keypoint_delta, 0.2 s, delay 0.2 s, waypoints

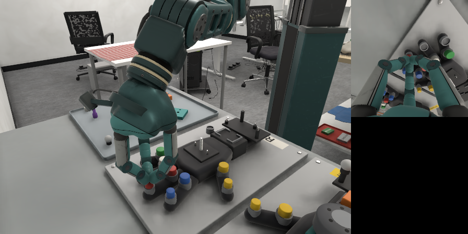R -52 264 300, -1 100 -2, 73 2 69, 0, tips 0 -7 153, 6 4 152, -7 4 153. Base. Camera 332, -1 47 88, 100 3 0

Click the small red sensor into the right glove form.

R500512498503500505503499505t500506497i491495496m510494495 B500500500
